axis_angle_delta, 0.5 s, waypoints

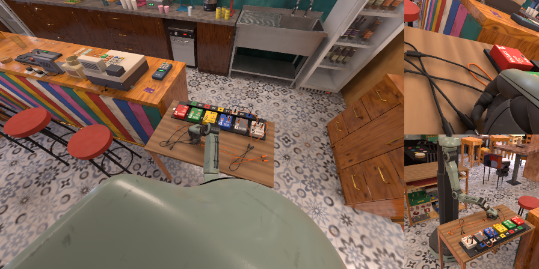R 440 394 -1, -16 6 -98, 33 94 0, 8, tips 22 37 129, 24 76 130, 8 52 90, -13 48 80. Base. Head 38 57. Camera 86 43 817, 44 34 -84, 61 -79 0

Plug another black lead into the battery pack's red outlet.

position: -0.2 -0.1 -0.1; rotation: -0.87 -0.48 -0.08 0.5; thumb: 0.0 0.0 0.0; index: 0.0 0.0 0.0; middle: 0.0 0.0 -0.1; ring: 0.0 0.0 0.0
base: 0.0 0.0 0.0
head: -0.1 0.0
